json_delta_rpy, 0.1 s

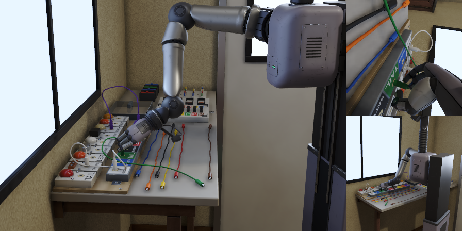R 537 -119 41, 66 -35 -67, 53 84 8, 11, tips 14 23 91, 14 56 91, 5 36 62, -9 34 58. Base. Camera 586 1248 543, -14 -95 -28, -99 15 0

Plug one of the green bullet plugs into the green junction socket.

{"arm": {"position": {"x": -1.4, "y": 0.8, "z": 1.4}, "grip": 0.12}}
